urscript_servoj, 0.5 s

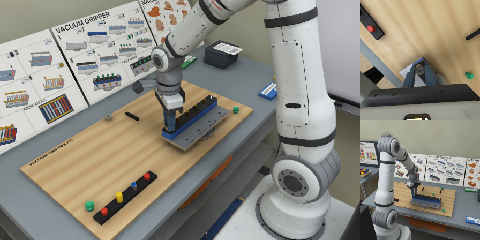R joints 4 14 124 0 42 116, 469 -26 89, 0 0 -100, 87 -49 0, 23. Torso joints 435. Base. Camera -35 549 680, 50 -62 -60, -78 -63 1
servoj([0.0622, 0.2518, 2.1640, -0.0018, 0.7265, 2.0235])
rq_move(201)
set_torso([0.435])
set_base([0.000, 0.000, 0.0000])

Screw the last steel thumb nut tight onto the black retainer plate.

servoj([0.0619, 0.2539, 2.1647, -0.0023, 0.7237, 2.0326])
rq_move(166)
